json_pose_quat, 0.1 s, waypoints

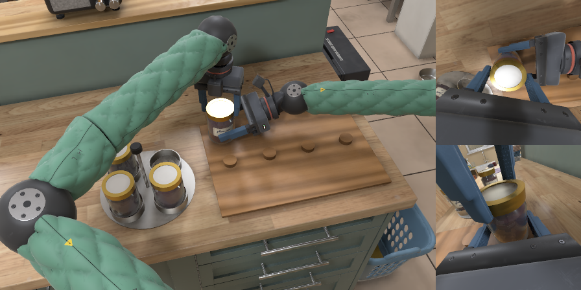R 811 259 46, -2 97 -26, 100 2 0, 72. L 812 256 110, -1 0 -100, -41 -91 0, 73. Camera 81 365 811, 65 -9 -75, -18 -98 -5
{"right": {"position": [0.811, 0.259, 0.046], "rotation": [0.436, -0.555, -0.567, -0.424], "gripper": 0.072}, "left": {"position": [0.812, 0.256, 0.110], "rotation": [0.000, -0.978, 0.208, 0.003], "gripper": 0.073}}

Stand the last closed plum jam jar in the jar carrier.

{"right": {"rotation": [0.434, -0.555, -0.567, -0.427], "gripper": 0.062}, "left": {"rotation": [-0.001, -0.982, 0.189, 0.003], "gripper": 0.057}}
